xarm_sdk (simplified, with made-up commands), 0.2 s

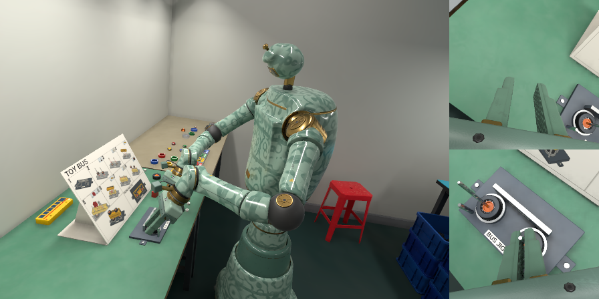R 504 62 83, 46 38 -80, 63 -78 -1, 4. L 525 325 163, 60 9 -80, 16 -99 1, 26. Base. Camera 448 1027 720, -16 -91 -37, -98 13 12
right.set_servo_cartesian([504.2, 61.8, 83.2, -179.3, -36.8, 38.4])
right.set_gripper_position(29)
left.set_servo_cartesian([524.9, 325.3, 163.1, 179.5, -37.2, 9.7])
left.set_gripper_position(199)
base.move(0.0, 0.0, 0.0)

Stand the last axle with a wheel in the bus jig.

right.set_servo_cartesian([504.5, 61.9, 83.7, -179.7, -37.1, 38.7])
right.set_gripper_position(199)
left.set_servo_cartesian([524.9, 325.1, 163.1, 179.5, -37.2, 9.7])
base.move(-0.1, 0.0, 0.0)
